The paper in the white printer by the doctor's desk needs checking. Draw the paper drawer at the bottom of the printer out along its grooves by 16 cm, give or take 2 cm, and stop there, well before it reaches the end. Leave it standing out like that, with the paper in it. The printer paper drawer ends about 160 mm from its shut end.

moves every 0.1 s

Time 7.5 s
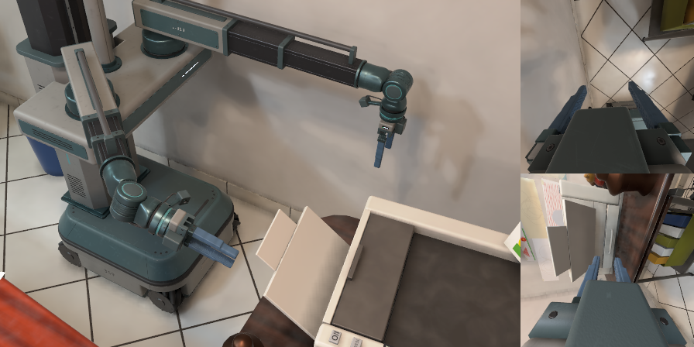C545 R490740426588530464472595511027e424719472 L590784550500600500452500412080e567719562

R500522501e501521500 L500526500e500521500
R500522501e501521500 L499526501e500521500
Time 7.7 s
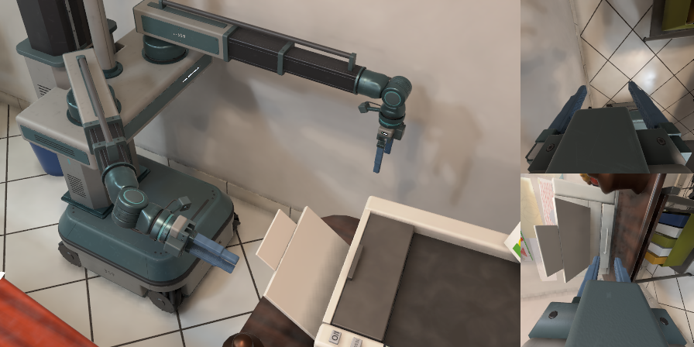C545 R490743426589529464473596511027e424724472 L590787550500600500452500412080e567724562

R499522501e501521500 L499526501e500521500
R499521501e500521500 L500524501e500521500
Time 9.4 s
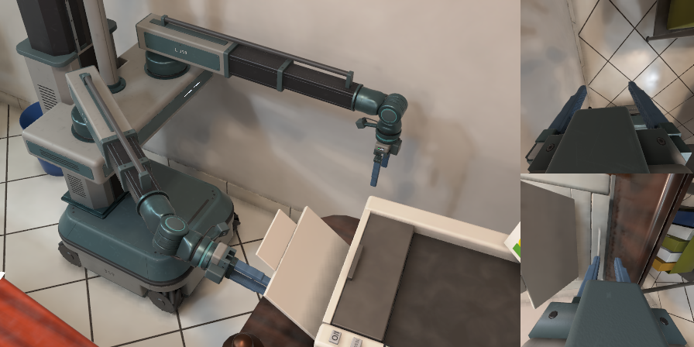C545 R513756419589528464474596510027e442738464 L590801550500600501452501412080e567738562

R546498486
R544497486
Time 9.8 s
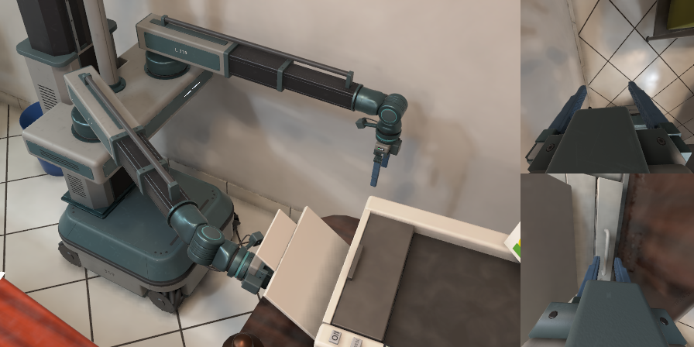C545 R531757413589528464474596511027e459738456 L590801550500600501452501412080e567738562

R518501494501500502500
R511501496
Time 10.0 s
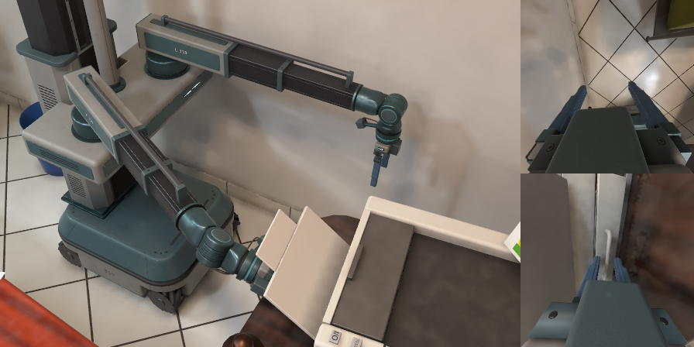C545 R534757412589529464473596511027e463738454 L590801550500600501452500412080e567738562

R505500498
hold
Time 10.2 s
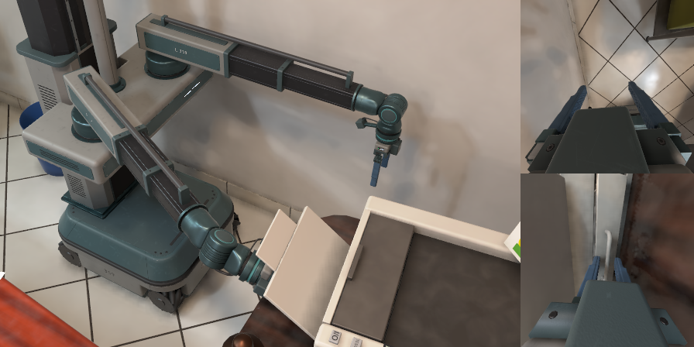C545 R536758411588530464472595511027e465738454 L590801550500600500452500412080e567738562

hold
R499498501500500500473
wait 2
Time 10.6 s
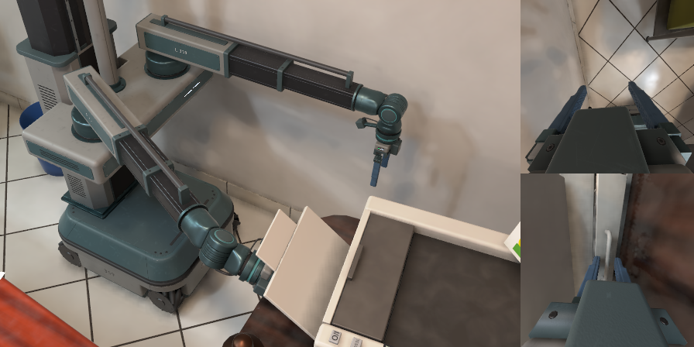C545 R536758411588530464472595512027e465738454 L590801550500600500452500412080e567738562

hold
hold
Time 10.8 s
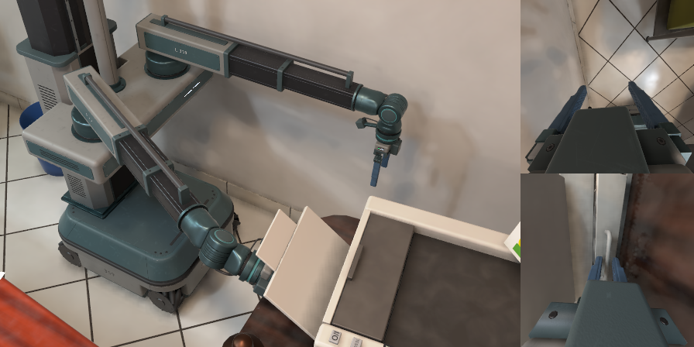C545 R536758411588530464472595512011e465738454 L590801550500600500452500412080e567738562

hold
hold
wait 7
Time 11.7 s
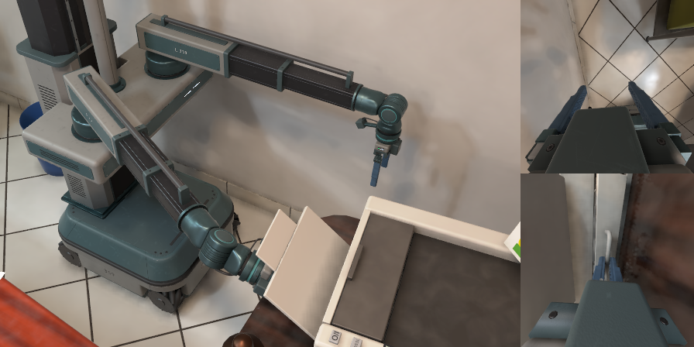C545 R536758411588530464472595511008e465738454 L590801550500600500452500412080e567738562

R492498503
R484498506
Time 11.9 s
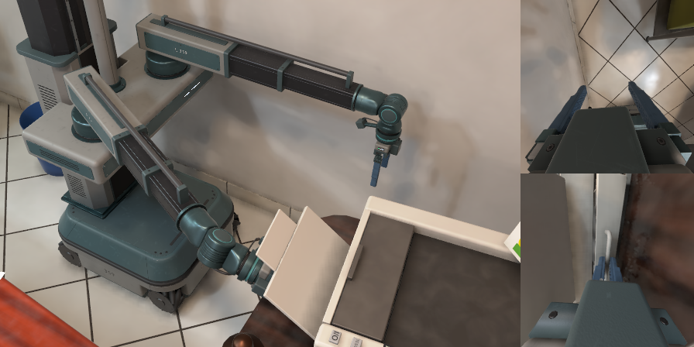C545 R534758412588530464472595511008e464738454 L590802550500600500452500412080e567738562

R474498510
R467498513
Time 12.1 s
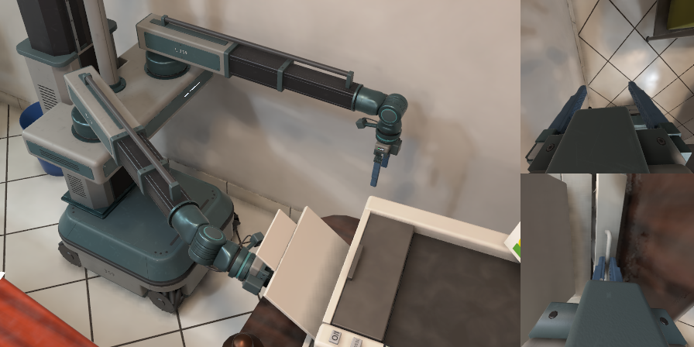C545 R528758414588530464472595511008e460738456 L590802550500600500452500412080e567738562

R463498515500500500500
R463498515
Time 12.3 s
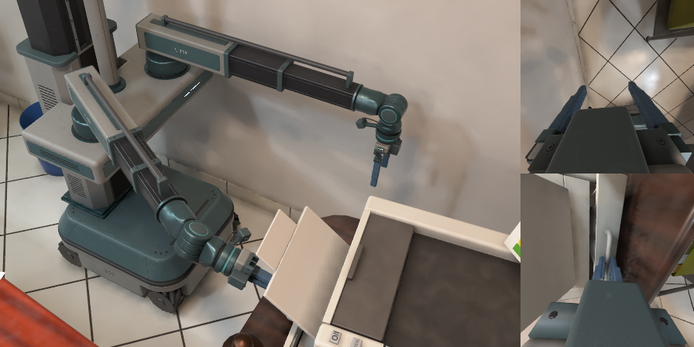C545 R520758417589530465472595511008e452738460 L590802550500600500452500412080e567738562

R464498514
R465498514
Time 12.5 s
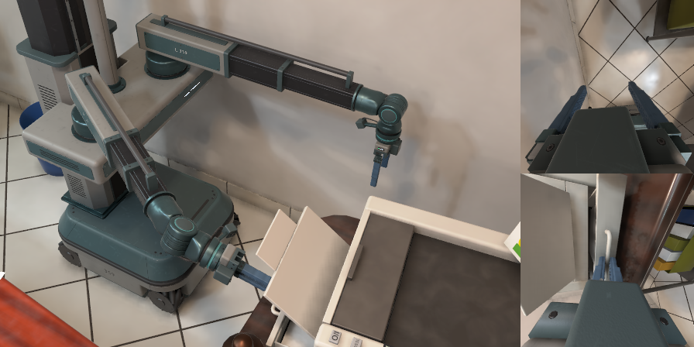C545 R515758420589530465472595511008e446738463 L590802550500600500452500412080e567738562

R465498514
R466498513
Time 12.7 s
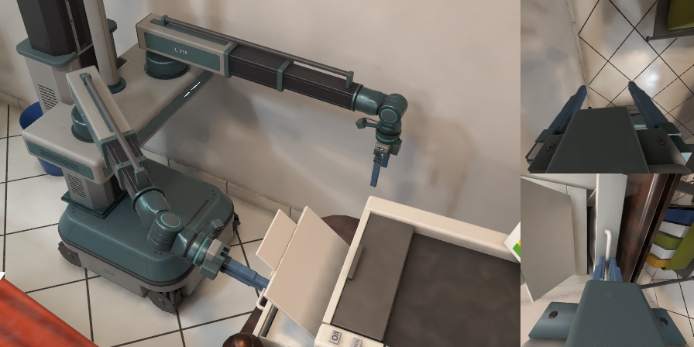C545 R505758423589530465472595511008e439738467 L590802550500600500452500412080e567738562

R472498511
R480498508
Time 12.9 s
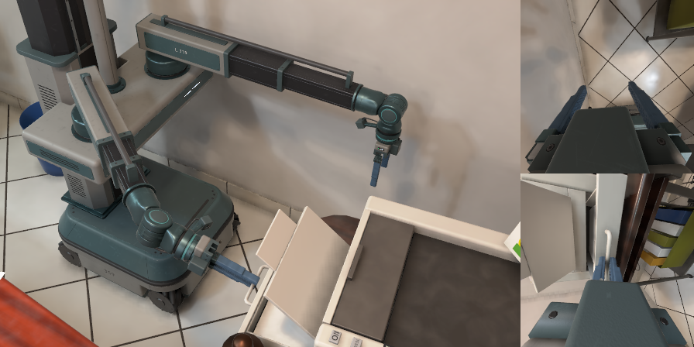C545 R500758426589530465472595511008e433738470 L590801550500600500452500412080e567738562

R489498504
hold
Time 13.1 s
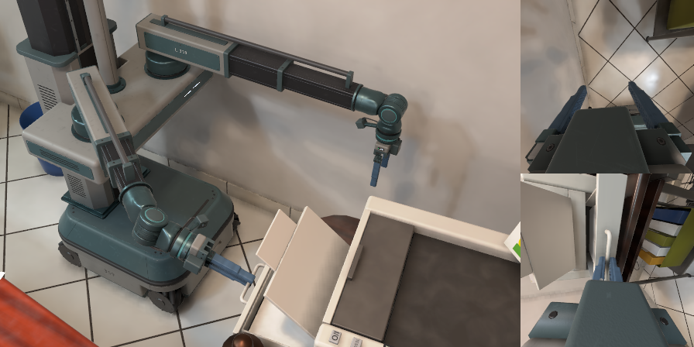C545 R499758426589530465472595511008e431738471 L590801550500600500452500412080e567738562

hold
hold
R499498500500500500520
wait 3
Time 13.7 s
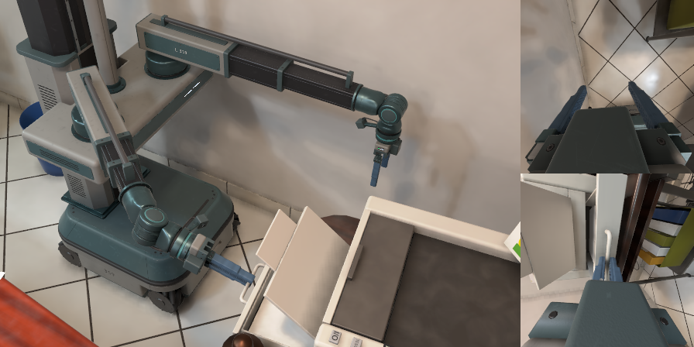C545 R499758426589530465472595511008e431738471 L590801550500600500452500412080e567738562

hold
hold
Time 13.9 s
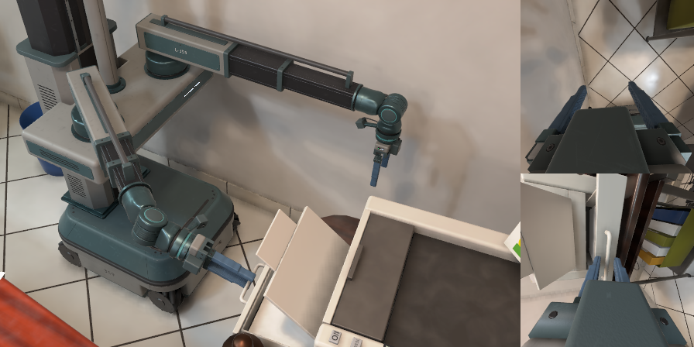C545 R498758426589530465472595511025e431738470 L590801550500600500452500412080e567738562

hold
hold
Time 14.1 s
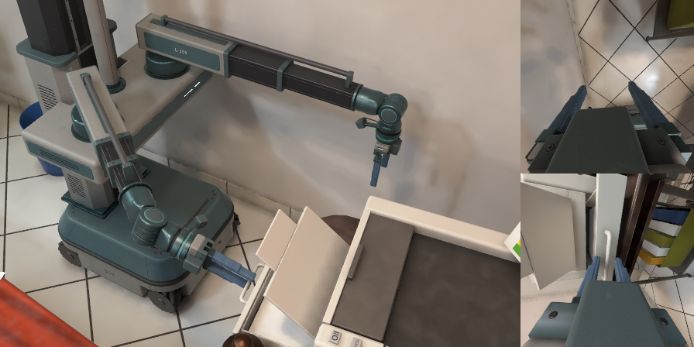C545 R498758426589530465472595511028e431738470 L590801550500600500452500412080e567738562

R494496503500500499520
R484493507499500498500
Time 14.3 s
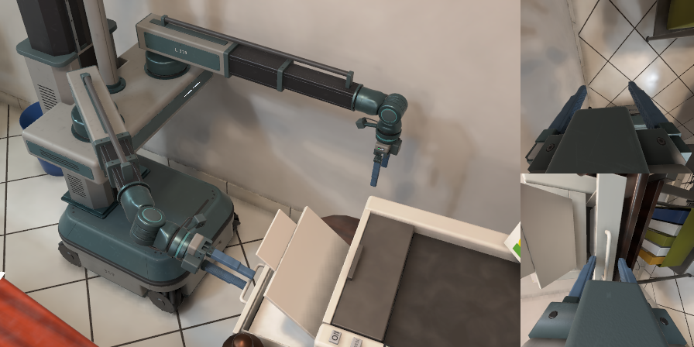C545 R498757426589530465472595511042e430738471 L590801550500600501452500412080e567738562

R473493512499500498534
R465496515
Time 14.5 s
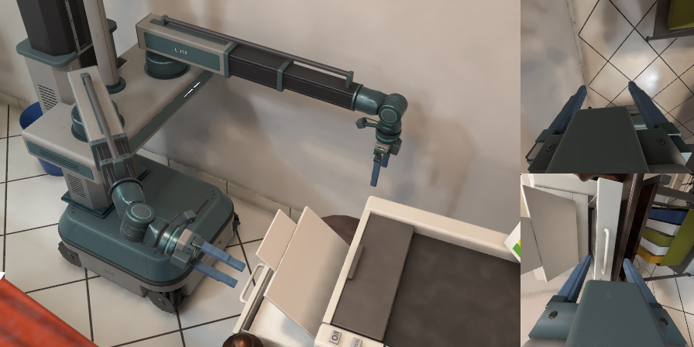C545 R490756429589528465474596510069e425738474 L590801550500600500452500412080e567738562

R464498515500500500518
R468498514
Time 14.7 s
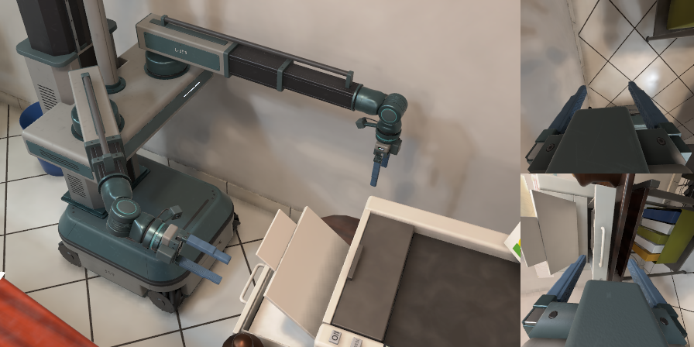C545 R484756432589528465474596510080e418738477 L590801550500600500452500412080e567738562

R477498510
hold
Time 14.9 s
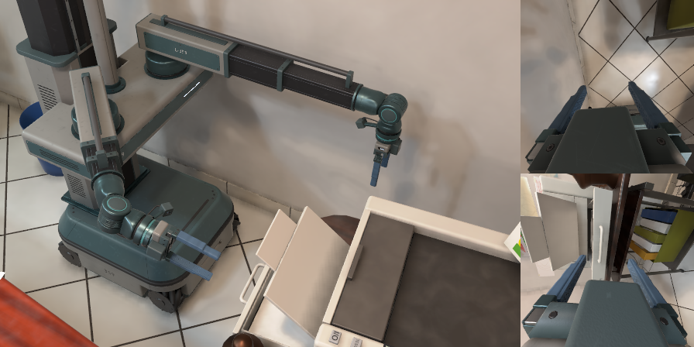C545 R478756434589528465474596510080e414738480 L590801550500600500452500412080e567738562

hold
hold
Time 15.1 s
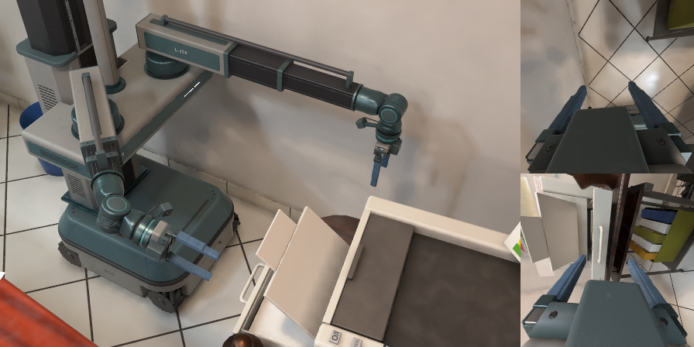C545 R478756434589528465474596510080e413738480 L590801550500600501452500412080e567738562

hold
hold
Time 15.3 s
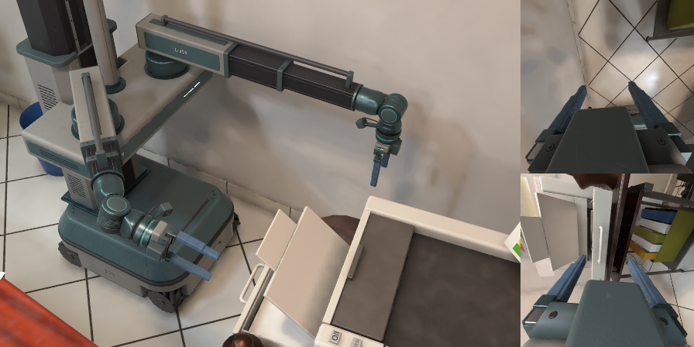C545 R478756434589528465474596510080e414738480 L590801550500600500452500412080e567738562

hold
R499498501
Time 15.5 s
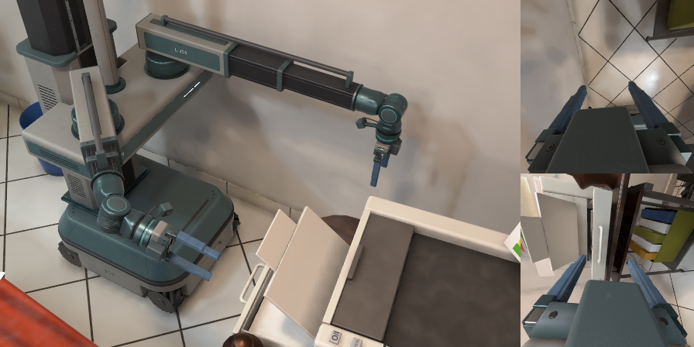C545 R478756434589528465474596510080e414738480 L590801550500600500452500412080e567738562

hold
hold
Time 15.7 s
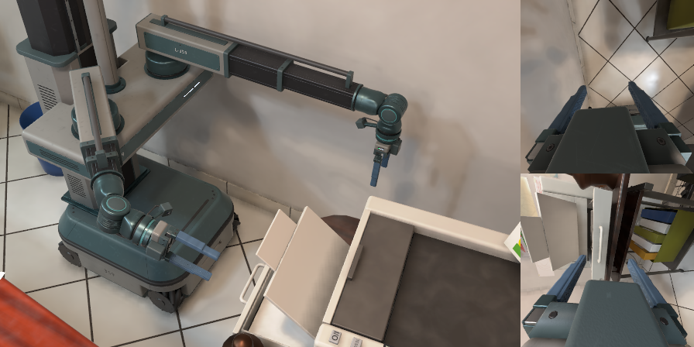C545 R478756434589528465474596510080e413738480 L590801550500600500452500412080e567738562

hold
